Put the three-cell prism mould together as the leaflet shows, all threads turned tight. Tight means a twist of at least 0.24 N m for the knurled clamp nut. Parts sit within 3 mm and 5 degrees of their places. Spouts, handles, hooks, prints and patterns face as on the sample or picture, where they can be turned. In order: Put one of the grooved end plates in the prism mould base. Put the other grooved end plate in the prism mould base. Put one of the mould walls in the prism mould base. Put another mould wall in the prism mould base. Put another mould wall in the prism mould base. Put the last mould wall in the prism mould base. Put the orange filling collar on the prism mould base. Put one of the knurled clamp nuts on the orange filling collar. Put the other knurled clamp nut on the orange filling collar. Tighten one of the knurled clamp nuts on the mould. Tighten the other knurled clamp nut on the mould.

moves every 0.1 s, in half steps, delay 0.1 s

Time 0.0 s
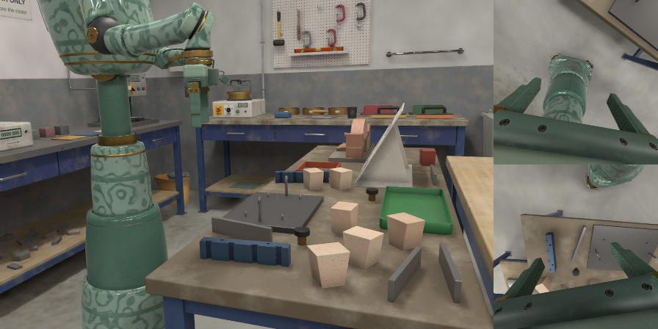C511 R470523495500600501505499600110e409468532 L458533601500600500495500400110e409469653

hold
R500504500e512504519 L500504500
R502514499e532512545 L500516500e500518500
R502530499e546524559 L500532500e500534500
R500544500e548528559 L501546502e500542500
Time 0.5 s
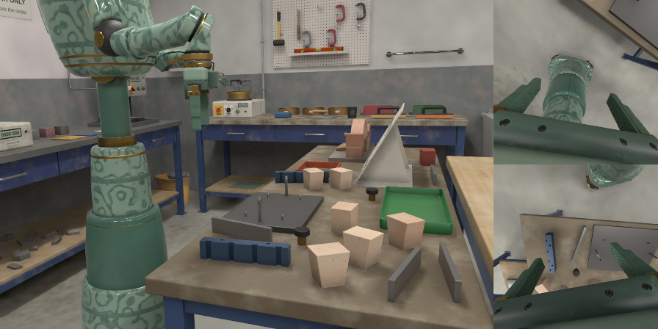C511 R470526494500600501505499600110e412469536 L458536601500600500495500400110e409471653

R500556500e548526552 L501554502e503544501
R500552500e538526539 L500550500e503542501
R500544500e530528527 L497544499e500542500
R499538498e524528523 L497540499e500542500
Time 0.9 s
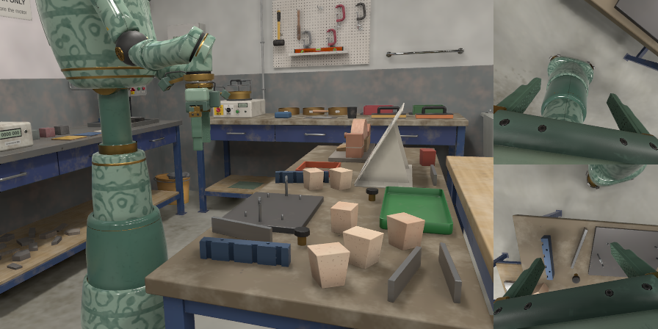C511 R470537495499600501505499600110e422475547 L459547601500600500495500400110e410480653

R500538500e526528522 L498540501e500542500
R500536500e528526524 L500538500e500542500
R500526500e528524524 L500526500e496542500
R500512500e524508519 L500512500
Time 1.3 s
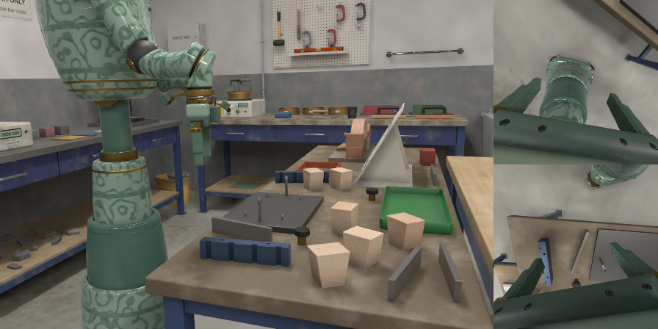C511 R470546495500600501505499600110e429482552 L458555601500600500495500400110e410491653

Re512496510
hold
hold
hold
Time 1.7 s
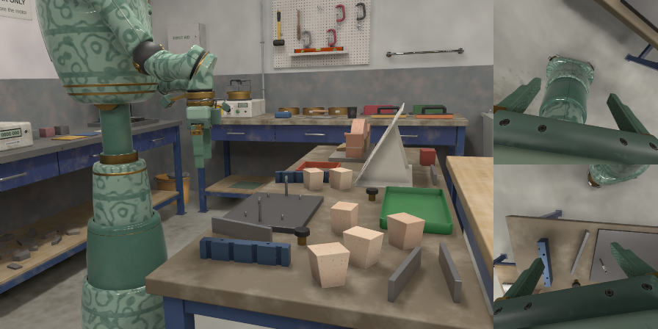C511 R470546495499600501505499600110e431482553 L458556601500600500495500400110e409492653

L504498528500504500500
L511498558500510500500
L515500584500514500500
L516500599500518500500
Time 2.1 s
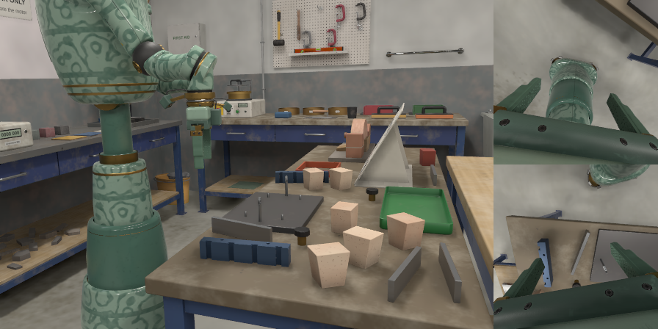C511 R470546495499600501505499600110e431482553 L460555609500600500490500400110e409493657

L517498607500518500500
L519498606500518500500
L521498605500518500500e507488585
L519498606500518500500e507482585
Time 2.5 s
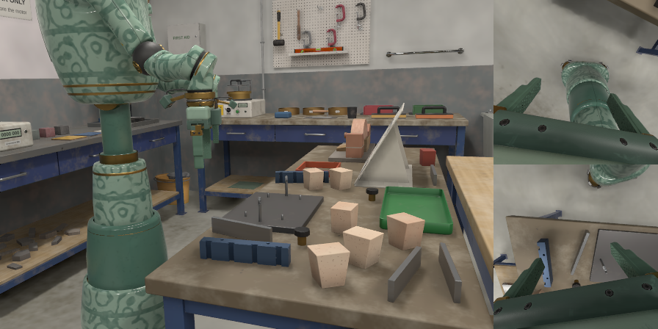C511 R470546495499600501505499600110e431482553 L464555632500600500477500403110e408492674

L519498606500518500500
L519498606500518500500
L519498606502518499500
L519498606502518499500
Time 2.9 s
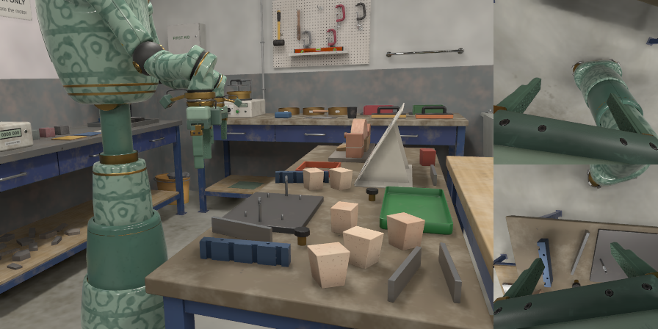C511 R470546495499600501505499600110e431482553 L468554654500600500464500407110e409488692

L519498606500518500500
L519498606500518500500
L519498606500518500500
L518498602500518500500
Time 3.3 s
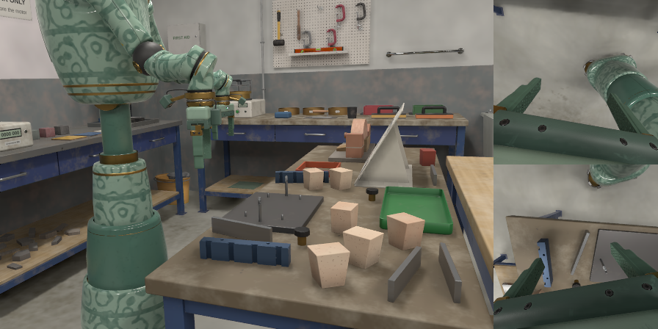C511 R470546495499600501505499600110e431482553 L472554677500600500451500413110e409481705

L516498586500514500500
L511498562500510500500
L506498532
L500498511
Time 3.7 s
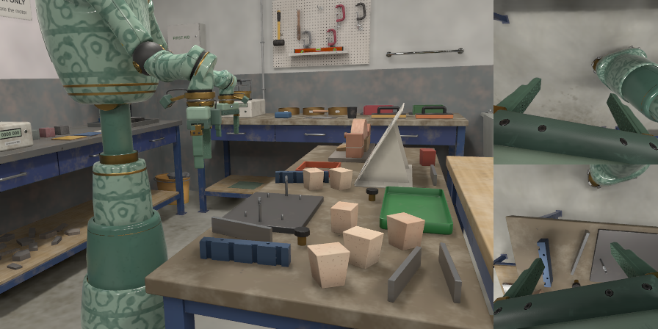C511 R470546495499600501505499600110e431482553 L475553694500600499443499418110e410475713

hold
hold
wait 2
R499500498
R497498493496500501500
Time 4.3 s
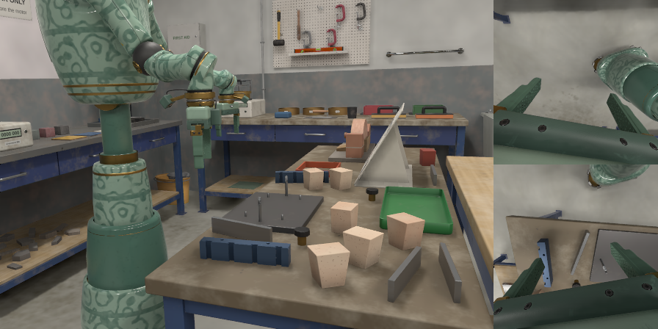C511 R470546495499600501505499600110e431482553 L475553694500600499443500418110e410474714

R494496483491498504500
R492494473486494508500
R491490460480492510500e490508485
R489486449473490514500e483512479
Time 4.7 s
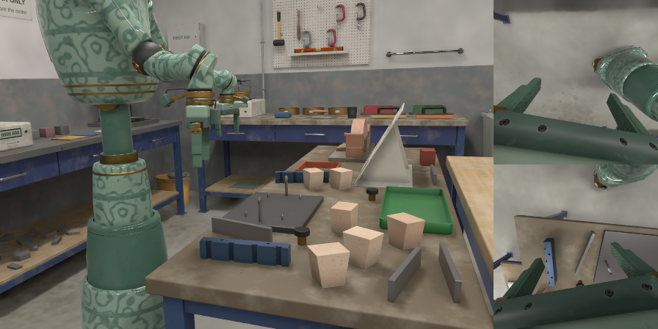C511 R469545491496600495503505600110e431482553 L475553694500600499443500418110e410474714

R487482438468486517500e483512477
R488474430462484519500e482514475
R492464422457480521500e478514470
R495456419449476524500e475514467
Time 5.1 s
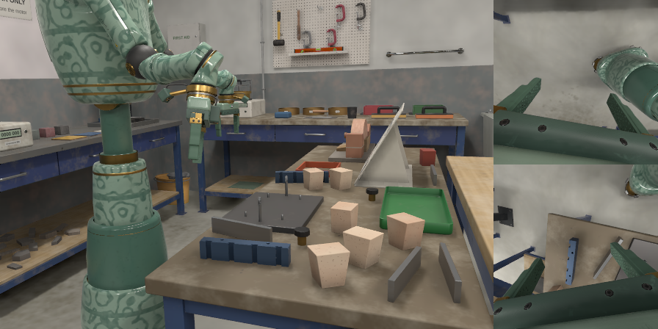C511 R467541478486595471491528596110e427484548 L475553694500600499443500418110e410474714

R503446418443472526500e469514465
R513438422440468527500e466516462
R525430431436462529500e463516459
R537426445434456529500e458514458
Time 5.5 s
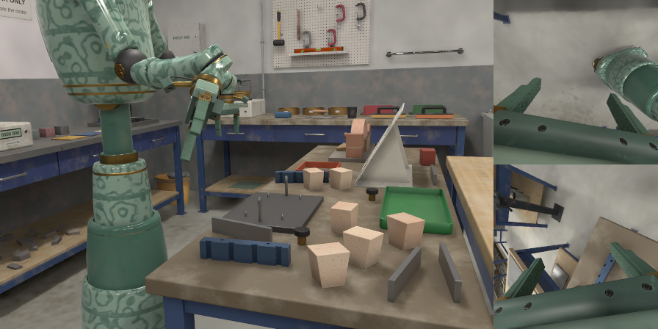C511 R468530461480572434465558573110e421488540 L475553694500600499443500418110e410474714

R552426467430448531500e453512456
R567432491429440531500e450508453
R584442519432432535500e449504451
R600456550434422540500e454500447
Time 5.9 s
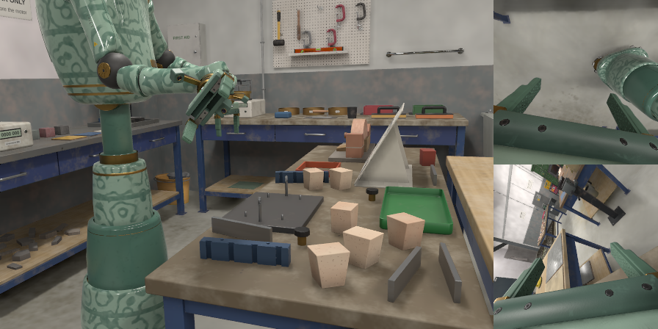C511 R479515453500527404432571519110e412490531 L475553694500600500443500418110e410474714

R615472583435414548500e460494440
R625488609432408558500e473486433
R623506631427406566500e487478426
R609526640419408574500e500468421
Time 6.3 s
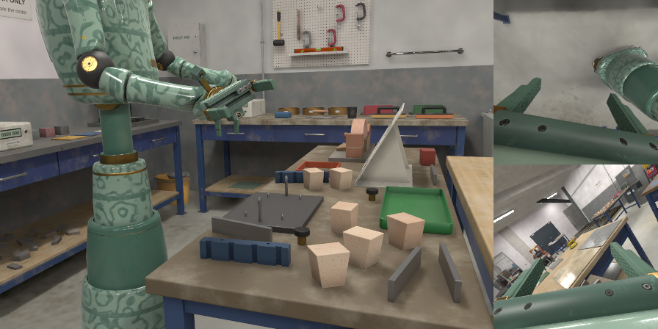C511 R503508469556491418424534444110e404489519 L475553694500600499443500418110e410474714

R584550641408410580500e508458415
R546576626399414579500e513450416
R508596600398418575500e517444421
R475606565402424567500e519440426
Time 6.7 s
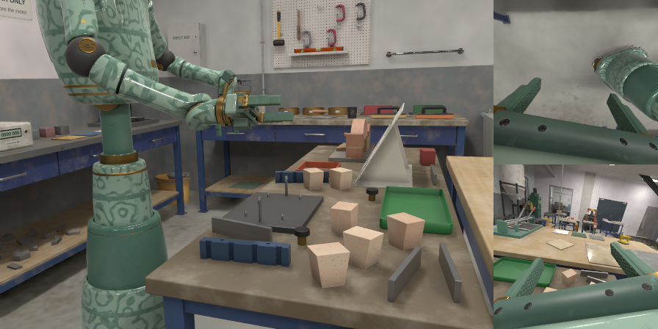C511 R521518498597501476479452415110e406481502 L475553694500600499443500418110e410474714

R450606532407428559500e522438434
R434598500413434552500e520436441
R424584473422440547500e521436447
R416570455429444544500e516440453 L500500500
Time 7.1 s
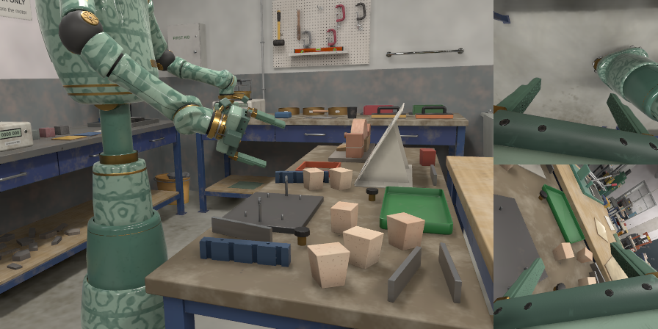C511 R512541507590542512543415471110e410469489 L475553694500600500443500418110e410474714

R409560436435446542500e512442459
R401550420442448539500e509442462
R392540408448450539500e504444464
R388530402455454539500e497448469
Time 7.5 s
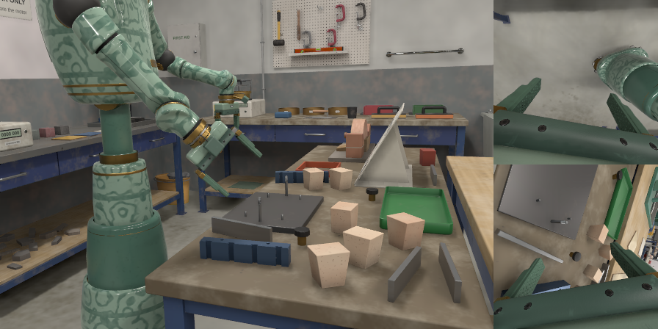C511 R492555495566573515566433533110e412457480 L475553694500600499443500418110e410474714

R383520401461458538500e494450472
R383510406469462535500e491454476
R382502410475466535500e485456478
R387494417480470533500e486460480
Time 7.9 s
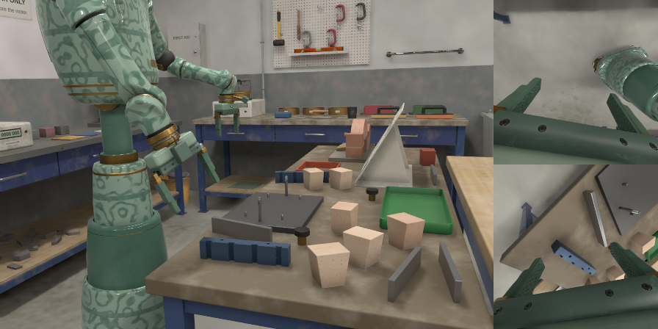C511 R466560474539592508563467570110e410446474 L475553694500600500443500418110e410474714

R391490426485474529500e487464483
R399488438488478526500e486470486
R409486447492480524500e485474489
R420486458495484521500e486480490
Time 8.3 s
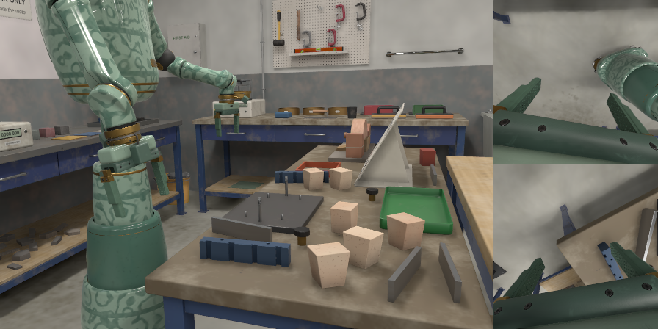C511 R442559457517598501552490585110e406438470 L475553694500600500443500418110e410474714

R429486465498488518500e485482493
R441488473499490515500e490486495
R454490481500492511500e494488496
R470492488498494507500
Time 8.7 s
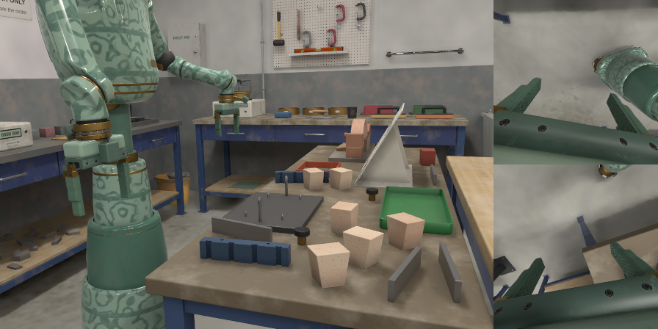C511 R427556449504600500544498590110e403434468 L475553694500600500443500418110e410474714

R483496494500498504500
R492498497
hold
hold
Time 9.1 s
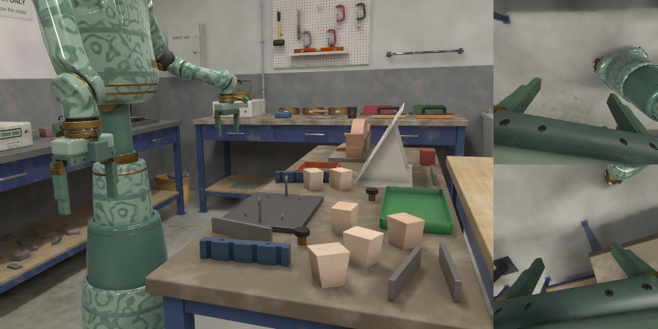C511 R422555448500600500542500591110e402433468 L475553694500600500443500418110e410475714

hold
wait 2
Re497500499 Le498506501
Re494500496 L500498500e497510503
R501498502e492500495 Le498512507
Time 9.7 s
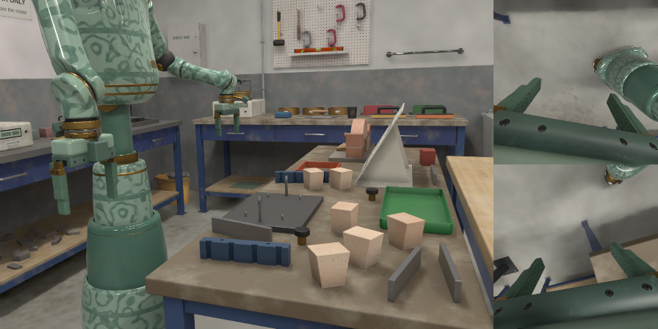C511 R422555447500600500542500591110e402433468 L475553694500600500443500418110e410475714

R499498503e487500494 Le499512509
Re485502493 Le499514509
Re481506494 Le500516511
Re474508495 Le499518515
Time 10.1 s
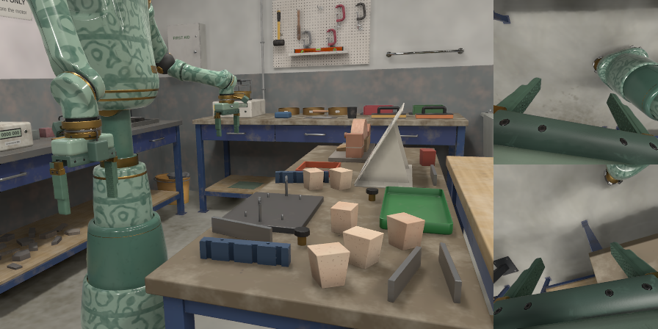C511 R422555448500600500542500591110e399434466 L475553694500600500443500418110e409478715

Re470510494 Le499520515
R499500503e466514496 Le501520515
Re463516497 Le502520516
R499500503e461520498 L500498500e502522516
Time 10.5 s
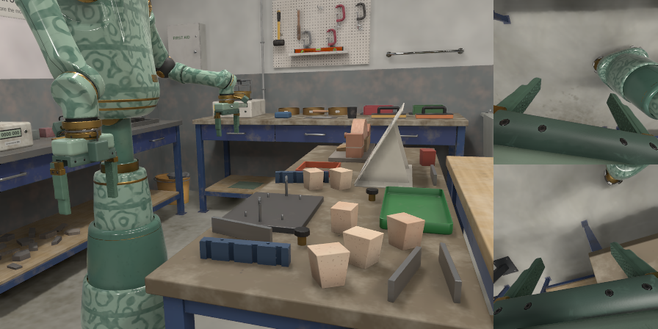C511 R422555448500600500542500591110e393436465 L475553694500600500443500418110e409482719

Re457524499 L501498502e503522518
R501500502503500501500e458526501 Le505522518
Re460528502 Le505522518
Re461528504 Le505522518
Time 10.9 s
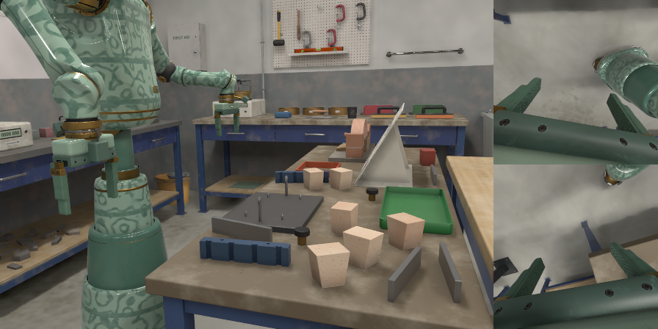C511 R422555448500600500542500591110e384440465 L475553694500600500443500418110e410486722

Re462528506 Le506520517
Re464528507 Le506518517
R501500502e469528508 Le506518517
Re471530507 Le508518516
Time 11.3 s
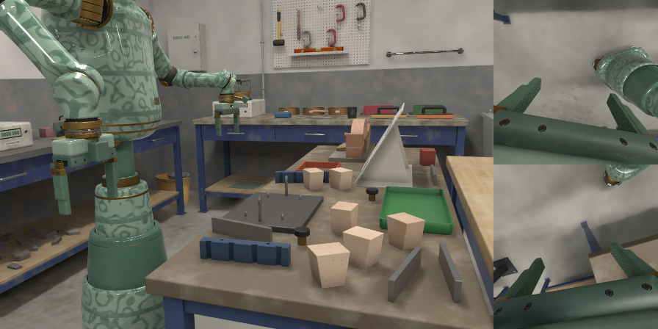C511 R422555448500600500542500591110e376447466 L475553694500600500443500418110e411491726

Re471530509 Le508518516
Re473530508 Le508516516
Re476530509 Le508516516
Re478530509 Le508516516
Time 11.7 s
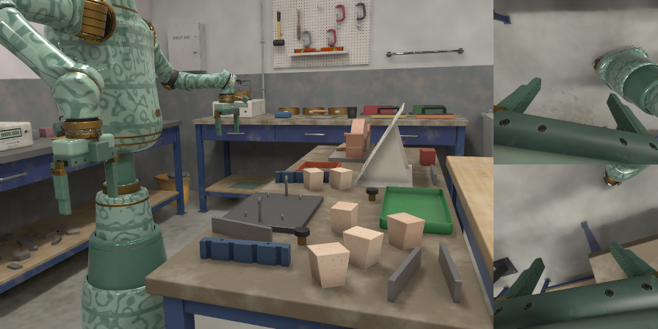C511 R422555448500600500542500591110e370453468 L475553694500600500443500418110e412494730

R498502501e478530510 L500500500e510514515
Re480530510 L501500502e509514514
Re484528508 Le509512514
Re488524509 Le509510512
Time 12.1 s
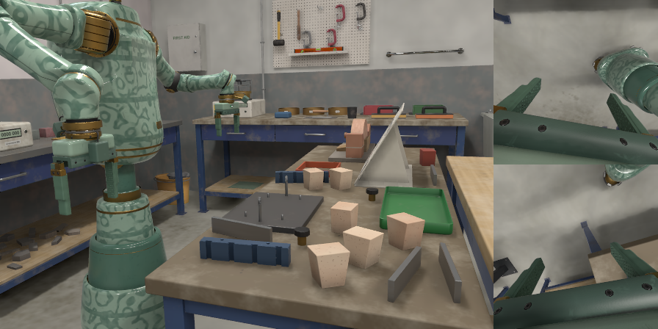C511 R422555448500600500542500591110e366460470 L475553694500600500443500418110e414498733

Re489520506 Le505508509
Re493516505 Le505508507
R500502500e495514504 Le504506505
Re495512504 L500502500e504506505
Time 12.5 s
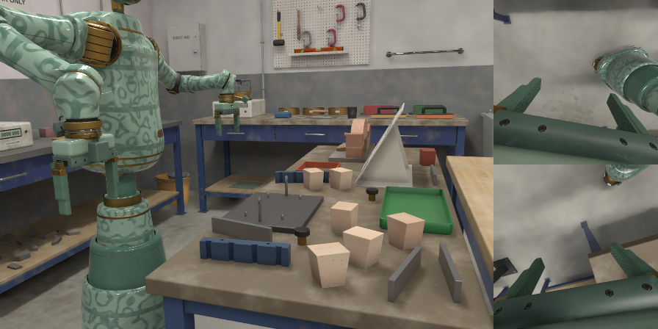C511 R422555448500600500542500591110e363464472 L475553694500600500443500418110e416499735

hold
hold
Re498504501 Le501502502
hold
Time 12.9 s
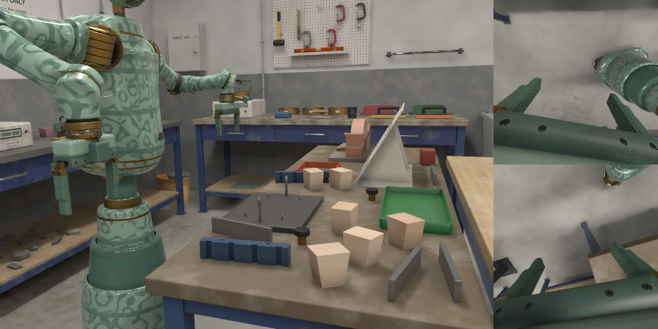C511 R422555448500600500542500591110e363466472 L475553694500600500443500418110e416500736

hold
hold
hold
B501500501
B506500506
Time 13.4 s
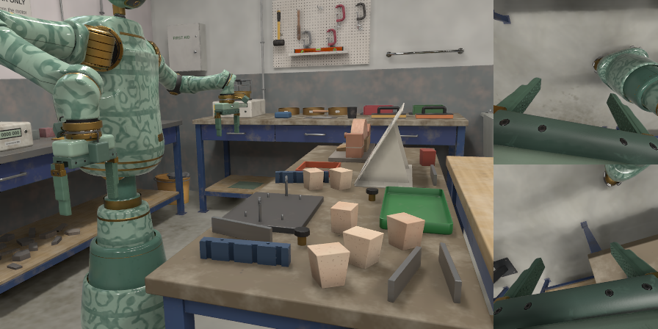C511 R422555448500600500542500591110e363466472 L475553694500600500443500418110e416500736

B513500513
R504500500500500500500 B519500521
B524500526
B529500531
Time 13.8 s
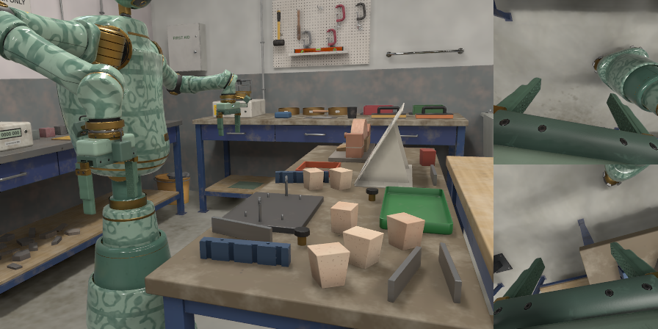C511 R435555449500600500538500593110e372466471 L477553698500600500447500415110e416500737

B532500534
B533500535
R500500500 B532500534
B530500532
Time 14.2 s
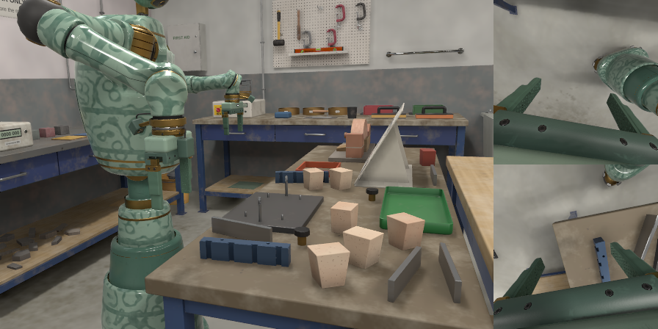C511 R465555454500600500528500596110e398466470 L481553706500600500456500410110e417500738

B527500529
B522500523
B516500517
B509500509
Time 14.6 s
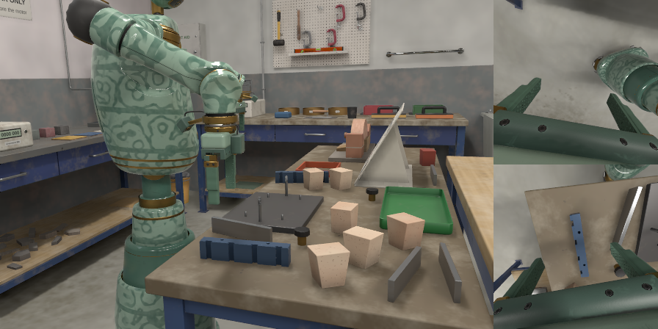C511 R487555461500600500520500598110e421466471 L484553713500600500463500407110e416500740

hold
hold
hold
hold
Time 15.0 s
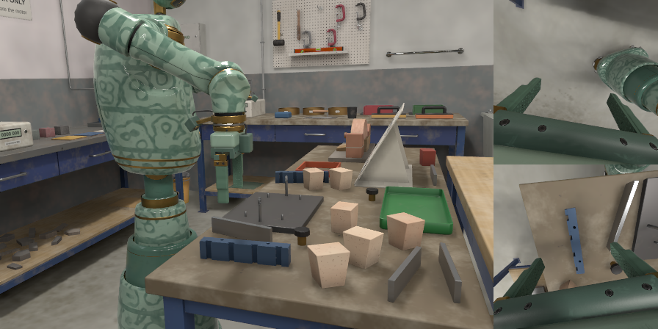C511 R489555461500600500519500598110e426466471 L483553713500600500464500407110e417500740

hold
R498520498500506500460
R496542497500510500460
R496556497500510500460
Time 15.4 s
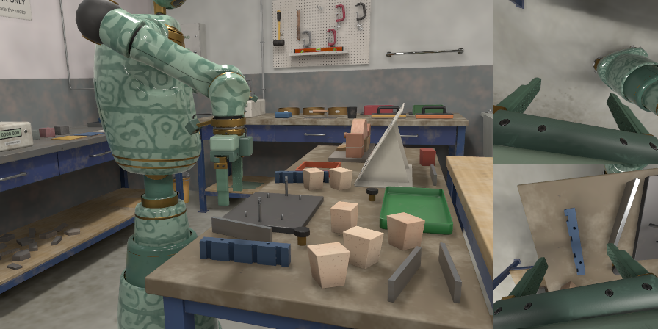C511 R489558461500600500522500598084e426467471 L484553713500600500464500407110e417500740

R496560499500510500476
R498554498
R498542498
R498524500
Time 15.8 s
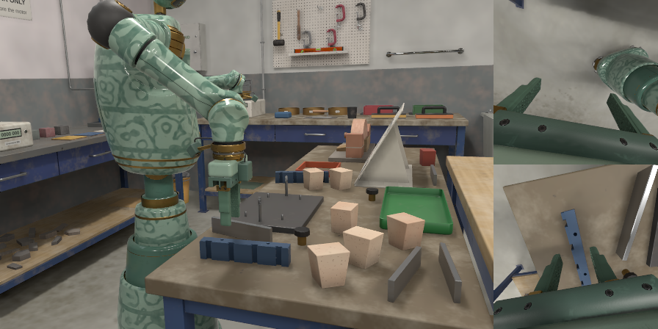C511 R488570461499600500527500596047e432469470 L484553713500600500464500407110e417500740

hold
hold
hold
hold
